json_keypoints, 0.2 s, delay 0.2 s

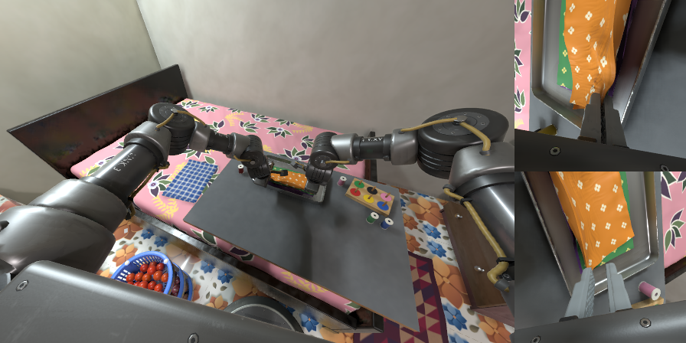R 627 -111 831, 46 -9 -88, 87 -17 47, 16. L 655 79 795, 54 -11 -84, -82 17 -55, 2. Base. Head 12 47. Camera 128 17 1398, 67 15 -73, 21 -98 0
{"right": {"points": [571.9, -100.6, 936.9, 611.4, -108.2, 822.4, 642.7, -114.5, 839.3]}, "left": {"points": [590.8, 92.4, 895.4, 646.0, 81.3, 788.8, 664.3, 77.5, 801.0]}, "base": [0.0, 0.0, 0.000], "head": [0.214, 0.818]}

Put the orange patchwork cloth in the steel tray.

{"right": {"points": [572.1, -100.5, 937.1, 611.6, -108.1, 822.6, 642.9, -114.4, 839.5]}, "left": {"points": [571.2, 96.0, 898.0, 631.5, 83.5, 794.6, 647.4, 80.2, 806.2]}}
